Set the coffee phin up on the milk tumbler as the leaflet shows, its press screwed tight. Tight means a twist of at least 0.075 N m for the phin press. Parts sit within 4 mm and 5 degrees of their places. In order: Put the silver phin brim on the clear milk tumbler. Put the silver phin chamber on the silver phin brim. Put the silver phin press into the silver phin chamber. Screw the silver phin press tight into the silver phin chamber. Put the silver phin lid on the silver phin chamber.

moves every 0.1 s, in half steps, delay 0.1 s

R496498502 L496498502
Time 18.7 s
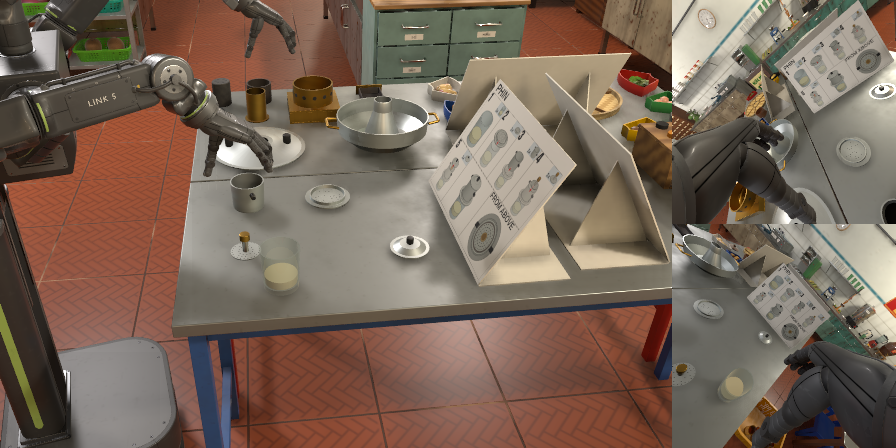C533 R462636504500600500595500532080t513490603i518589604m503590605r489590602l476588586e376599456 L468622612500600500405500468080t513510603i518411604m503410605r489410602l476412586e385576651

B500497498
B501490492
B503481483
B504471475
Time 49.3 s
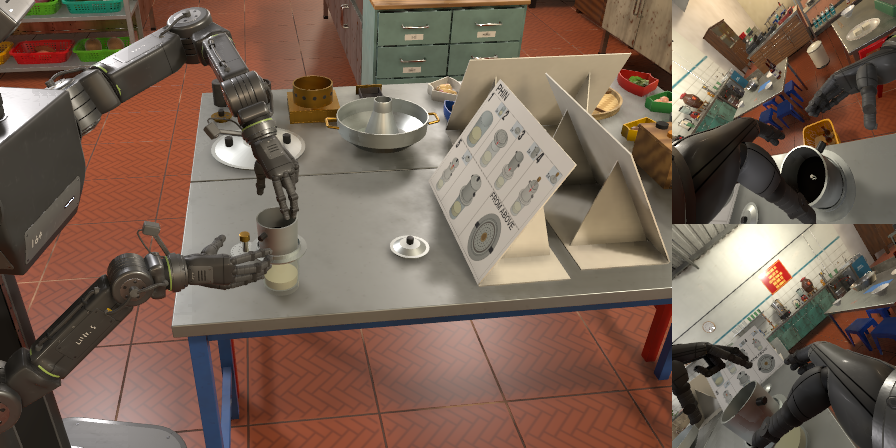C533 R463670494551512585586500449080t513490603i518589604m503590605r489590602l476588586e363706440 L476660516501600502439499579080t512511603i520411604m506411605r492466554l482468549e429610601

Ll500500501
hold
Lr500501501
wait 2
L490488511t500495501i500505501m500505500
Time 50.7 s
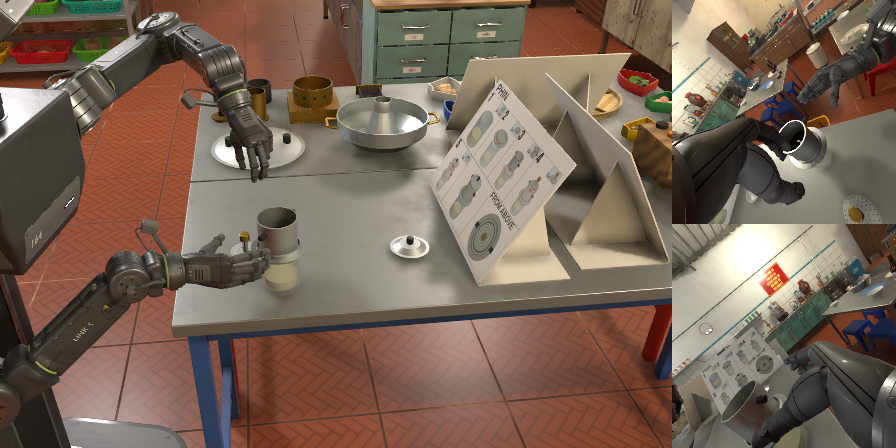C533 R462670494552512585585500448080t513490603i518589604m503590605r489590602l476588586e362706441 L461655536502600501439500579038t512486605i520436606m506435606r492467556l482468550e410616616

L470620538t500499500i500503500m500503500r499500500l500499500
L480622523t500499500i500503500m500503500
L484616514t500494499i500506499m500506499r500499499l500500499
L488594510t500499500i500501500m500501500r500500501l500501500
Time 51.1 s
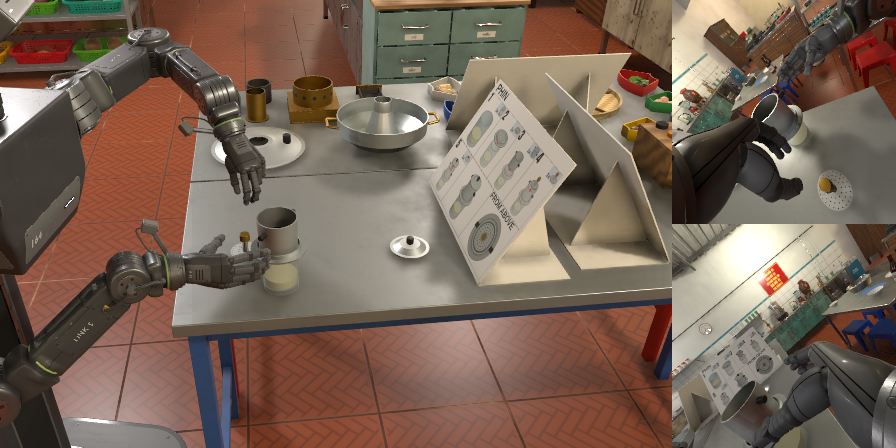C533 R463670494552512585585500448080t513490603i518589604m503590605r489590602l476588586e362706441 L457675543500600500439500579033t513483604i520438605m506437605r491467555l482467550e400626621

L491570507t500494499i500503499m500503499r500500499
L493540503t500503501i500498501m500499501r500500501
hold
hold
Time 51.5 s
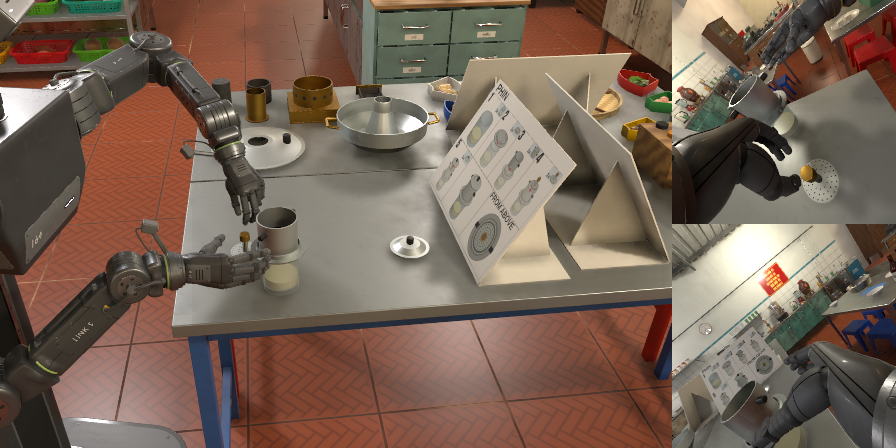C533 R463670494552512585585500448080t513490603i518589604m503590605r489590602l476588586e362706441 L456686544500600500439500579028t513480604i520440605m506440605r492466555l482468550e399629621

hold
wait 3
R506500513e514500502 L498512498
R518502529e531500507 L498526498
R531506549e551498511 L498542498
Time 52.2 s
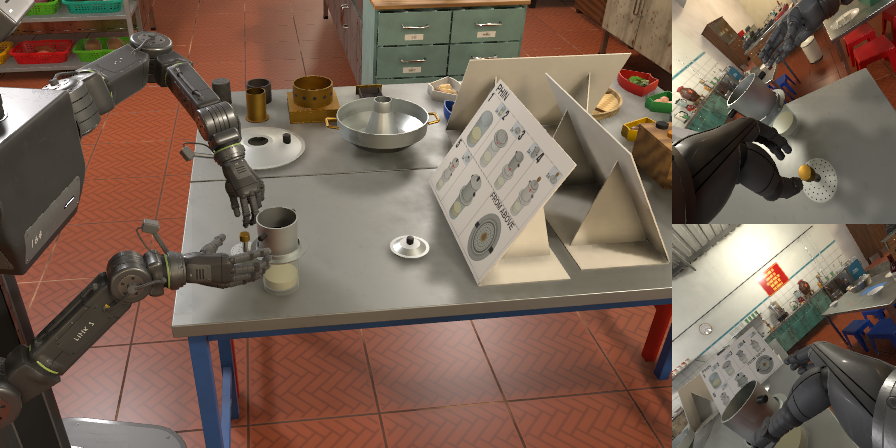C533 R463671495552512585585500448080t513490603i518589604m503590605r489590602l476588586e363706441 L456687544500600501439500579031t513482605i520438606m506439606r492466555l482468550e399629621

R539508562e562496515 L498550498
R539508562e562494515 L498546498498500500500
R534506558e559492513 L496540497
R529506549e551492509 L496524497
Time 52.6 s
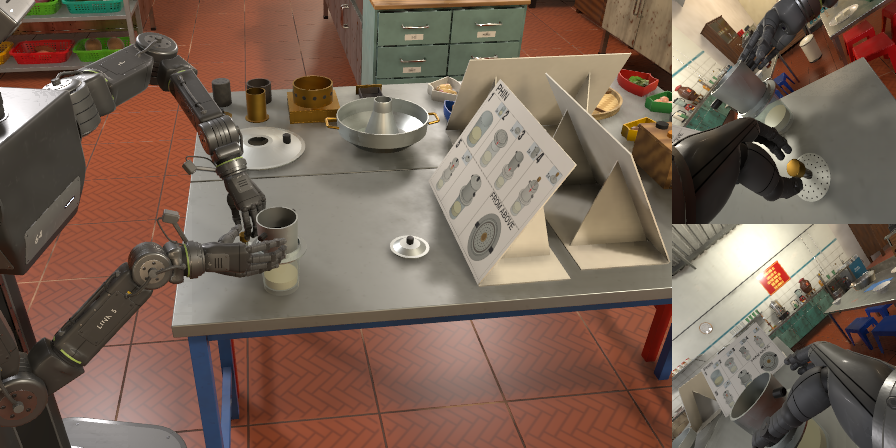C533 R470672505552512584585500448080t513490603i518589604m503590605r489590602l476588586e372705443 L456695544500600500439500579031t513482605i520438606m506439606r492466555l482468550e401630620

R526504544e542492516
R523504540e533492523
R519502533e530492518
R513502524e521494511
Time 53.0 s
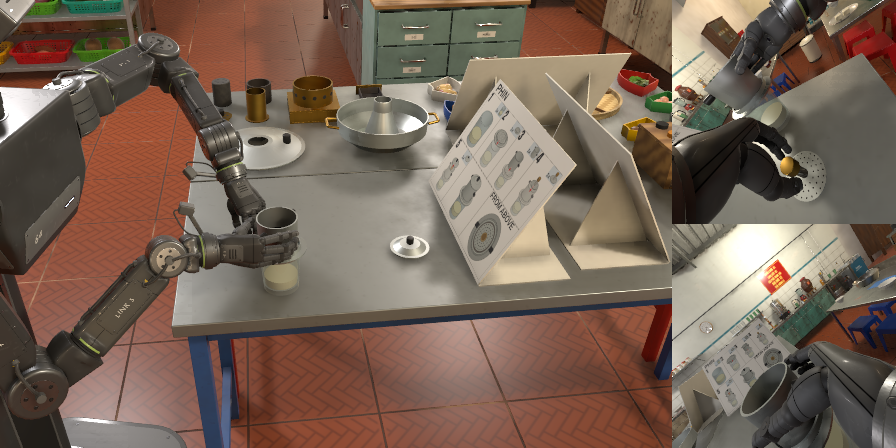C533 R474673513552512584585500448080t513490603i518589604m503590605r489590602l476588586e379704446 L456698544500600500439500579031t513482605i520438606m506439606r492466555l482468550e402630620

Re514498504
hold
hold
hold
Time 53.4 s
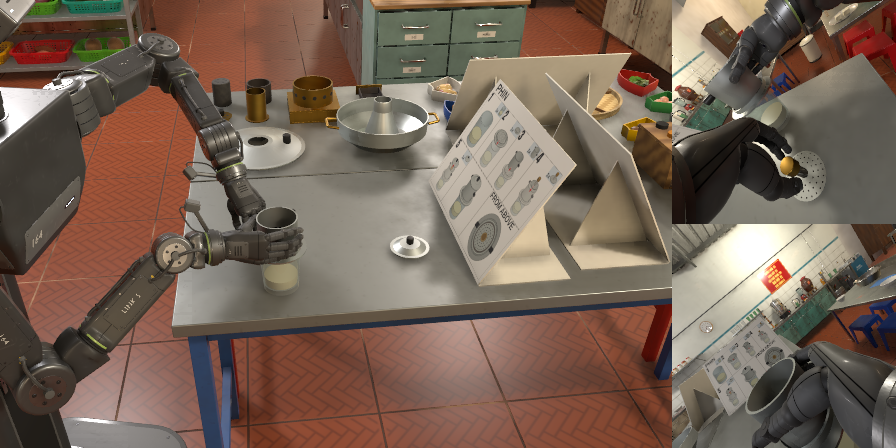C533 R476673515552512585585500448080t513490603i518589604m503590605r489590602l476588586e382703447 L456698544500600500439500579031t513482605i520438606m506439606r492466555l482468550e402630620

Rt500502501i500498501m500497500r500497500l500498501 L498498500t500496500i500504500m500504500
Rt500505501i500495501m500495500r500495500l500497502 Lt500493500i500506500m500506500
Rt500504501m500495500r500495500 Li500507500m500506500
Rt500505501i500494501m500495500r500495500 Lt500494500i500507500m500506500
Rt500506500i500501500m500495500r500495500l500497502 Lt500495500i500507500m500506500
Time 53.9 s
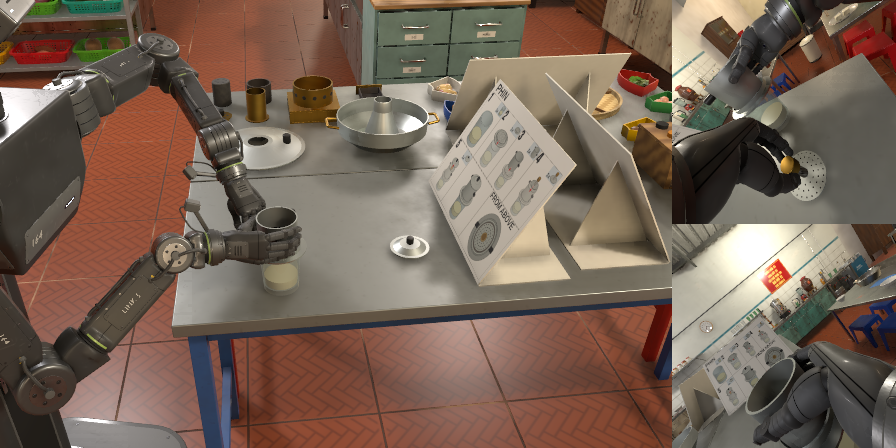C533 R476673515552512585585500448078t513493604i518584605m503585605r490585602l476585587e382703447 L456698544500600500439500579019t513477605i520445606m506445606r492466555l482468550e401630620

Rt500501500m500495500r500495500l500496502 Lt500500499i500502499m500506499
Rt500501500i500499500m500499500r500495500l500496502 Lt500494498i499504498m500503498
Rt500509502i500492501m500499500r500499500l501496502 Lt501485495i499506497m499505497r500500498l501499499
Rt500519502i500490501m500497500r500499500 Lt502478492i499509497m499507496l501500498
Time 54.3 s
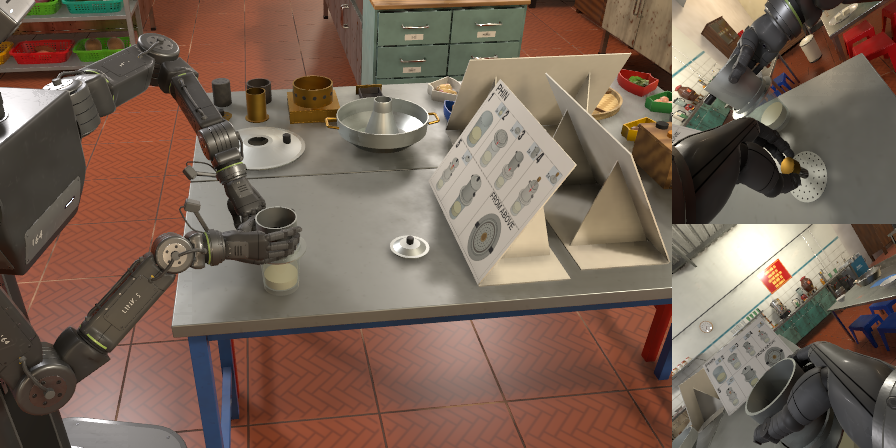C533 R476673515552512585585500448077t513494604i518584605m503582605r490580602l476581589e382703447 L456698544500600500439500579016t513477605i520448605m506448605r492466555l482468550e401630620

Rt500524502i500490501m500495500r500498500 Lt502478492m499508496r500500497
Ri500490502 L498496498t502480493i498510497m500509496l501500498
R498500498i500489502m500493500r500496501l500499500 L498480498r500500498l501500498
R498502498i500488502r500495501 L498458498r500500498
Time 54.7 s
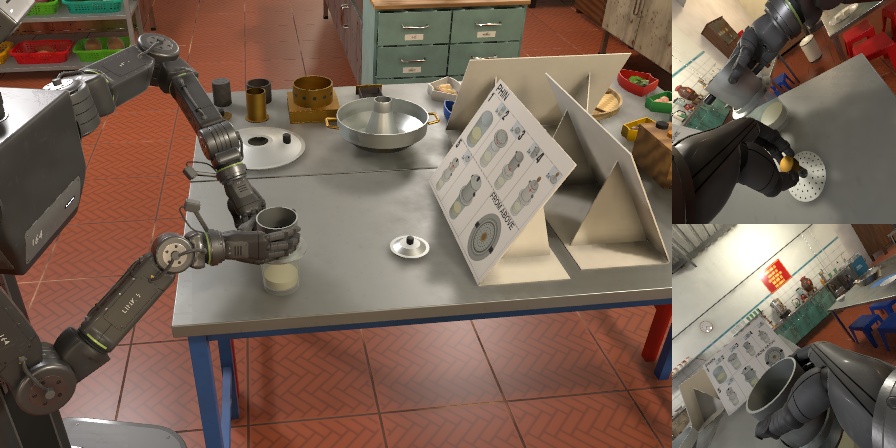C533 R476673515552512585585500448073t513497605i518583605m503582605r489582602l477579590e382703447 L456698544500600500439500579014t512474604i520447605m505447605r492466553l483467547e401630620

L501428496500494500500r500500498l500500498
Rr500497500 L501402492500488500500
L504382488502480500500r500500498l500500498
L504368486502474500500
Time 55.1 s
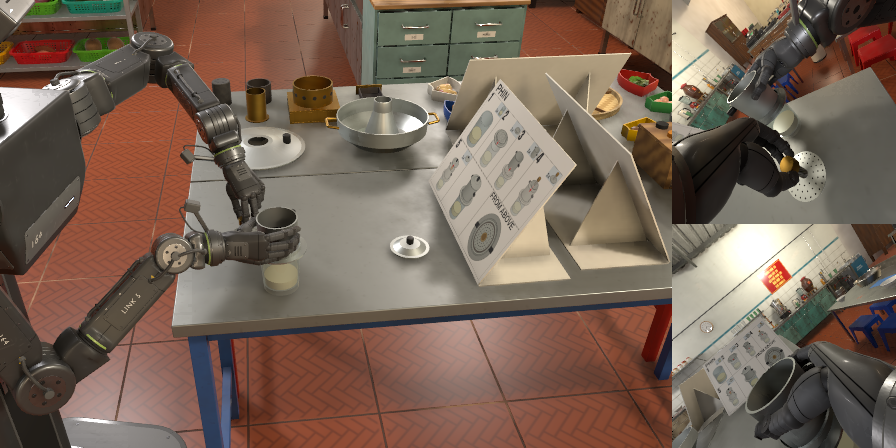C533 R476674515552512585585500448073t513497605i518583606m504582605r490581602l477578590e382703447 L456685543500600500436500577014t512474604i520447605m505447605r492466550l482467545e399629621

L508362485500470500500
L511362481500468500500r500499498l500499499
Ri499488501r500496501 L519370466500466500500e552444475
L532382450500462500500e573422460
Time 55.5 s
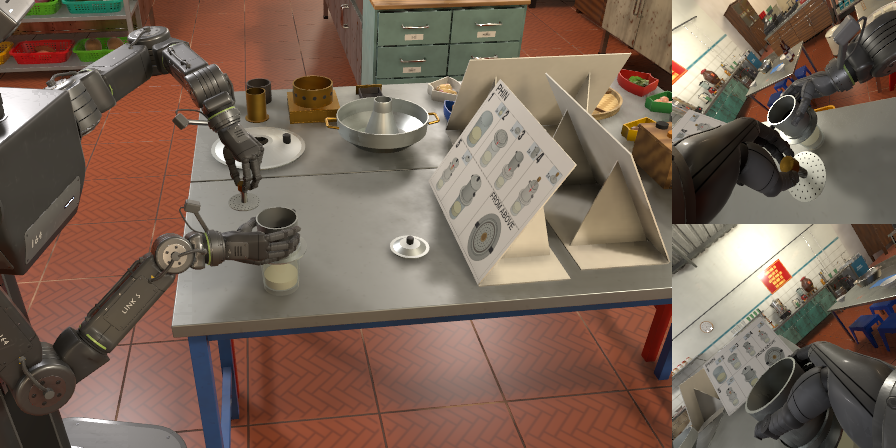C533 R476674515552512585585500448073t513497605i518583606m504582605r490581602l477578590e382703447 L458663541500600500424500565014t512474604i520447605m505447605r492466548l482467544e401625620

L549412426500458500500e598414437
L562446408500456500500
L567484401500460498500
L565510402500466498500
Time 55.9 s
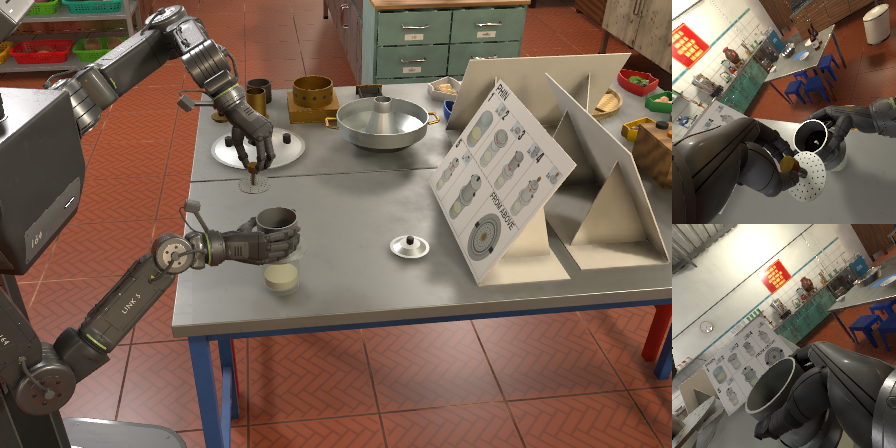C533 R476674515552512584585500448072t513497605i518582605m504582605r490581602l477578590e382703447 L466649529499600500411499545014t512474604i520447605m505447605r492466548l482466543e415612612

L552520421500474498500
L539520441500482498500
L521514465
hold
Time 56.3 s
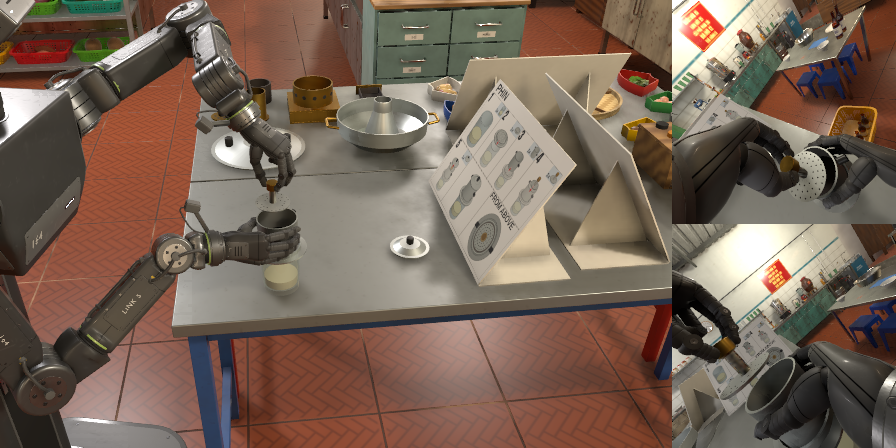C533 R476674515552512584585500448072t514497605i518582605m504582605r490581602l477578590e382703448 L475652517499600501405499531014t512474604i520447605m505447605r492466548l482466543e430606598

Rt498521500r500497500
hold
L498500498
hold
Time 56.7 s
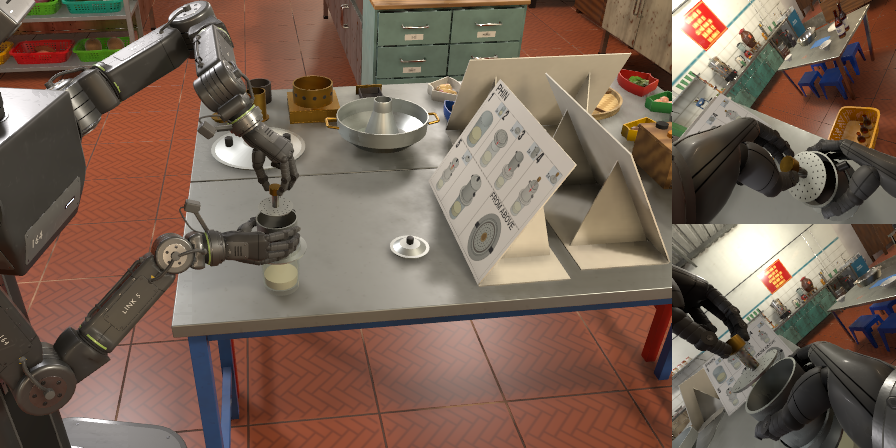C533 R476674515552512584585500448072t513497604i518582605m504582605r490581602l477578590e382703447 L476653516500600501405500530014t512474604i520447605m505447605r492466548l482466543e432605595

hold
hold
hold
Lt503481493r499499499l500499499
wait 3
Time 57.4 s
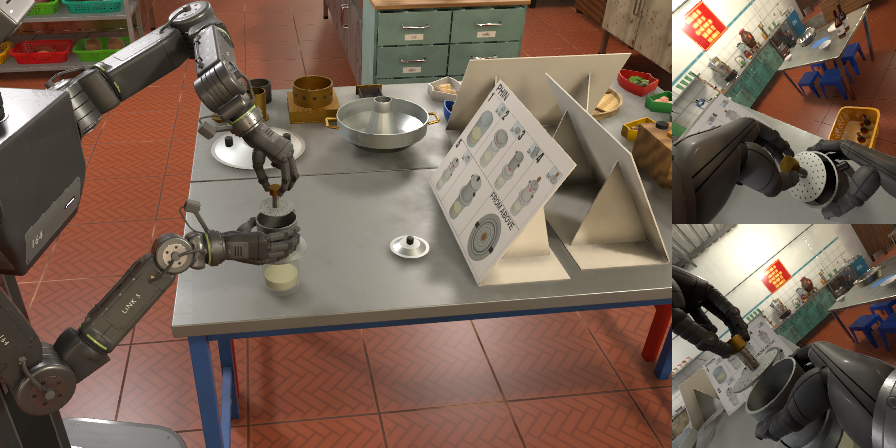C533 R476674515552512585585500448072t513497604i518582605m504582605r490581602l477578590e382703447 L476653516500600501405500530014t513474604i520447605m505447605r491465547l482465543e432606595

hold
L498510498
L497524495
L497540495
L497548495e508514497
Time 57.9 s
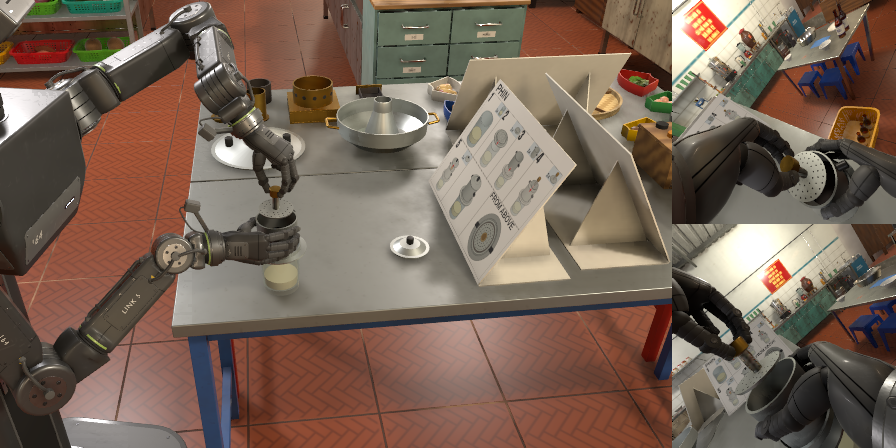C533 R476674515552512585585500448072t513497604i518582605m504582605r490581602l477578590e382703447 L476655516500600501405500530014t513474604i520447605m505447605r491465547l482465543e432606595

L498548498
L498544498
L498530498
hold
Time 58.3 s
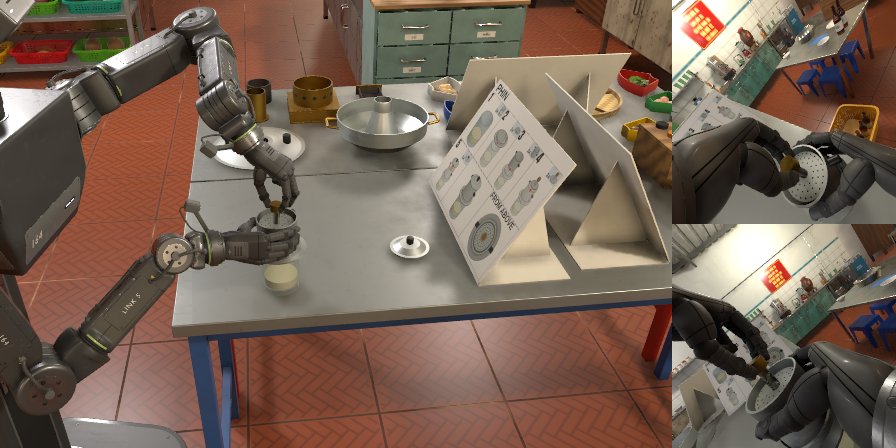C533 R476674515552512585585500448072t513497604i518582605m504582605r490581602l477578590e382703447 L476662515500600501405500530014t513474604i520447605m505447605r491465547l482465543e434609595

hold
hold
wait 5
L498502500
L498506500
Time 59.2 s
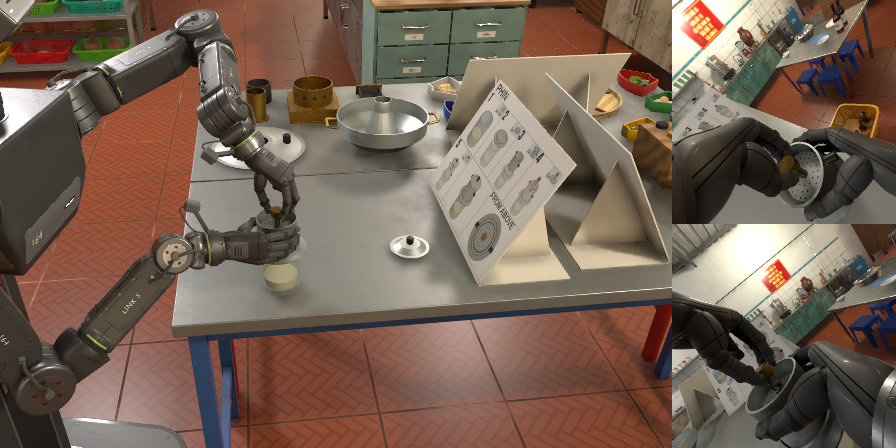C533 R476674515552512585585500448072t513497604i518582605m504582605r490581602l477578590e382703447 L476665515500600501405500530014t513474604i520447605m505447605r491465547l482465543e434610595

L498510500
L496514497
L496516497
L496518499
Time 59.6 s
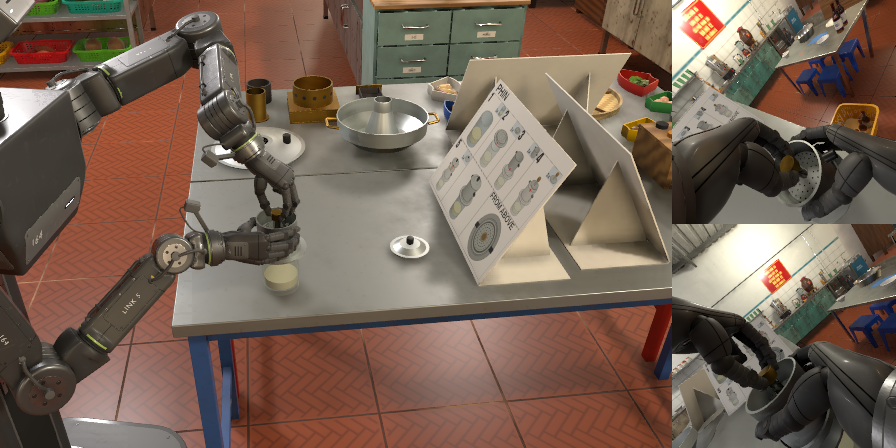C533 R476674515552512585585500448072t513497604i518582605m504582605r490581602l477578590e382703447 L476666515500600501405500530014t513474604i520447605m505447605r491465547l482465543e434611595

Rt497521501r501496500l501500500 L498512500
L498506500
hold
Rl499499501
hold
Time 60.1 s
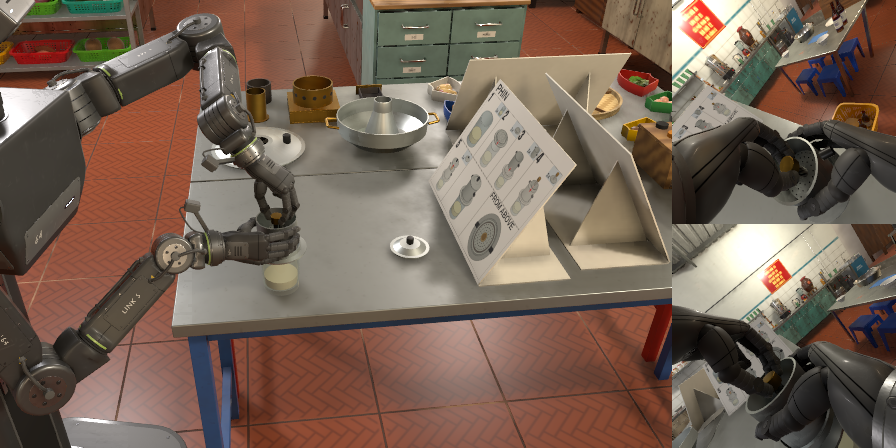C533 R476674515552512585585500448072t513497604i518582605m504582605r490581602l478579590e382703447 L476668516500600500405500530014t513474604i520448605m505447605r491465547l482465543e435612595

hold
L498502498500542500500t502482494i498511496r500499500
L498502498500582502500
L498502500500614502500t502483495i498510497m500508497e470514538
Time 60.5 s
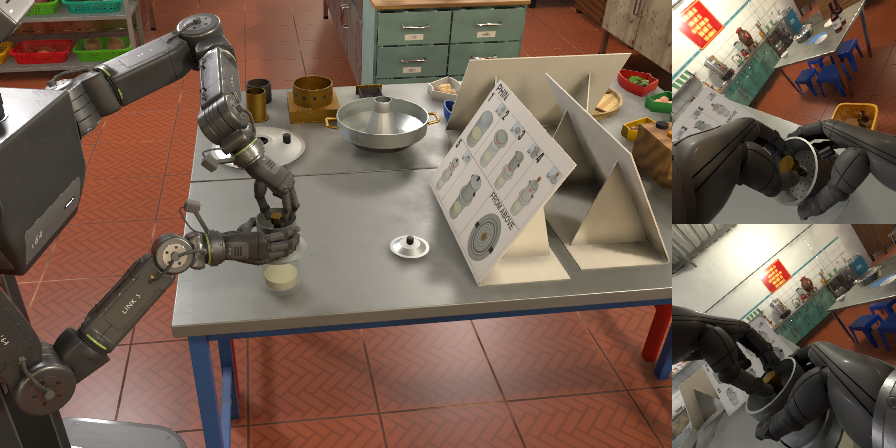C533 R476674515552512585585500448072t513497604i518582605m504582605r490581602l477578590e382703447 L476668515500600501406500535014t513474604i520448605m505447605r491465547l482465543e434612596

L498500500498626500500
L500500500498630500500t503483495m500507497
L500500498496630499500
L500500498496630501500
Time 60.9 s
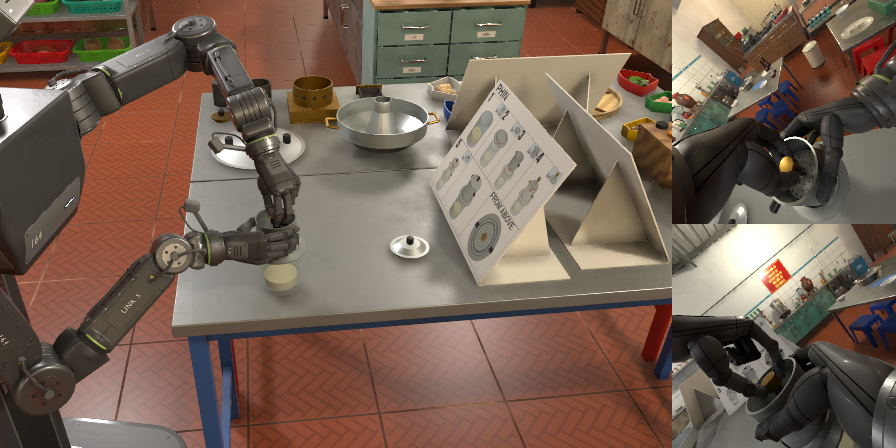C533 R476674515552512585585500448072t512496604i518581605m504581605r490581602l477578591e382703447 L476668516499600502449498586014t513475604i520448605m506447605r491464547l482465543e431615600

L498500498496630501500
Rt499522501i499490501r499496501l501499500 L498500498496632501500e554530437
L499500496496630501500e558512422
L497502495498620502500e553482415
